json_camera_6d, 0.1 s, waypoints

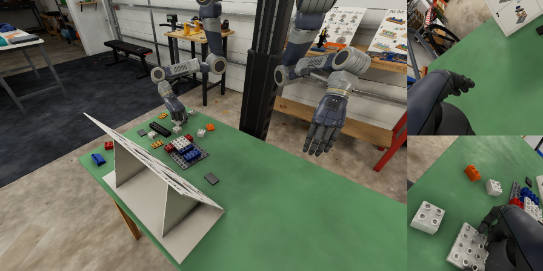R -122 -77 980, 2 77 63, 68 45 -57, 37, tips 15 11 113, 15 82 113, 6 44 71, -10 41 63, -21 39 58. L 341 10 605, 2 77 63, 56 -53 63, 96, tips 15 12 123, 21 -106 124, 4 -106 125, -13 -107 122, -28 -104 102. Base. Camera 563, -2 -77 -63
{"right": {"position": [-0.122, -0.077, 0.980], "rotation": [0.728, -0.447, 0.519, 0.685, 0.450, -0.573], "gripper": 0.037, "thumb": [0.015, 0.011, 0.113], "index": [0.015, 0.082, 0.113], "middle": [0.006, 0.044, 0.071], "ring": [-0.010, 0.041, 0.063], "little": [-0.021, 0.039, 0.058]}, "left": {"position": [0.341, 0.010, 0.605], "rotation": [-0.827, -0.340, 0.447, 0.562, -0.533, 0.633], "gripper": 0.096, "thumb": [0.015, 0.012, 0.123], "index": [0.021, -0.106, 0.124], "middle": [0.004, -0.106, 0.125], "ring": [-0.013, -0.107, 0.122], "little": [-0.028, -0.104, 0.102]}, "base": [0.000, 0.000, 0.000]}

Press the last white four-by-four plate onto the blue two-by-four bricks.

{"right": {"position": [-0.122, -0.096, 0.965], "rotation": [0.729, -0.448, 0.518, 0.684, 0.452, -0.572], "gripper": 0.020, "thumb": [0.016, 0.017, 0.112], "index": [0.016, 0.077, 0.113], "middle": [0.006, 0.044, 0.071], "ring": [-0.010, 0.041, 0.062], "little": [-0.021, 0.039, 0.058]}, "left": {"position": [0.340, 0.010, 0.604], "rotation": [-0.827, -0.340, 0.447, 0.562, -0.533, 0.633], "gripper": 0.096, "thumb": [0.015, 0.012, 0.123], "index": [0.021, -0.106, 0.124], "middle": [0.004, -0.106, 0.125], "ring": [-0.013, -0.107, 0.122], "little": [-0.028, -0.104, 0.102]}, "base": [0.000, 0.001, -0.001]}
